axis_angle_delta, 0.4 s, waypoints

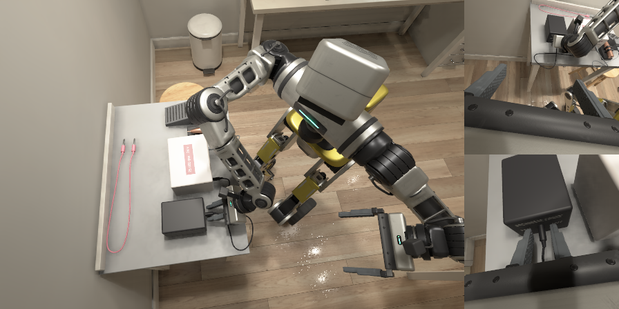R 455 -9 51, 63 -38 -68, -52 -85 0, 28. L 271 284 279, 57 -55 -61, -68 -73 2, 110. Base. Camera 538 161 903, -29 -31 -91, -78 63 3

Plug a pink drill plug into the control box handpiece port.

right position: -1.1 0.6 6.7
base: 0.0 0.0 0.0
